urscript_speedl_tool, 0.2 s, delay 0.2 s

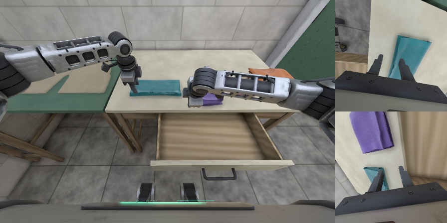R 106 381 375, 0 86 50, 1 50 -86, 42. L -157 361 437, 0 99 17, 0 -17 99, 44. Base. Head 0 52. Camera 1237, 0 79 62, 100 0 0

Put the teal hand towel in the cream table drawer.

speedl(in_tool([-0.121, -0.132, 0.084, -0.49, 0.01, 0.03]), a=5) # right
rq_move(157) # right
speedl(in_tool([0.004, 0.046, 0.066, 0.00, 0.00, 0.00]), a=5) # left
rq_move(152) # left
set_base([0.000, 0.000, 0.00])
set_head([0.00, 0.00])
